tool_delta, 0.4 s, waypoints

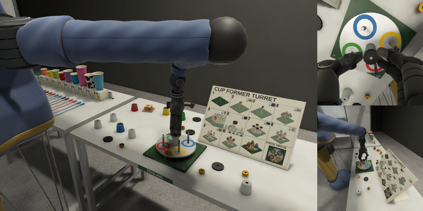R 81 582 1002, 0 100 0, -16 -1 -99, 32, tips 0 -28 176, 15 24 177, -15 28 179. Base. Camera 710, -1 40 91, 100 2 0

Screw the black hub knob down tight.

R498501500500500501502t500501500i500503500m500501500 B500500500
